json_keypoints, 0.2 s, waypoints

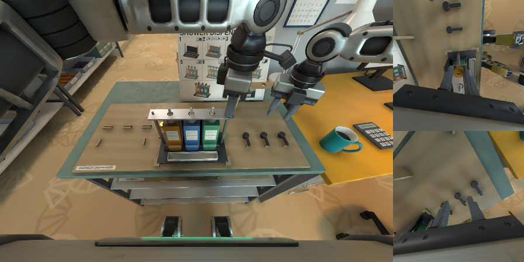R 430 -274 121, 0 0 -100, -39 -92 0, 42. L 386 -92 185, -1 0 -100, -96 29 1, 24. Base. Head 0 52. Camera 115 0 433, 62 0 -79, 0 -100 0
{"right": {"points": [429.8, -274.5, 241.5, 442.0, -245.7, 121.6, 417.8, -302.2, 121.3]}, "left": {"points": [387.3, -92.3, 304.6, 365.4, -85.8, 184.7, 407.6, -98.7, 184.4]}, "base": [0.0, 0.0, 0.000], "head": [0.001, 0.908]}

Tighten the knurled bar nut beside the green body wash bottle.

{"right": {"points": [429.9, -274.5, 241.3, 442.0, -245.7, 121.4, 417.8, -302.2, 121.2]}, "left": {"points": [387.4, -92.8, 304.4, 375.5, -80.5, 184.5, 397.9, -104.2, 184.3]}, "head": [0.004, 0.907]}
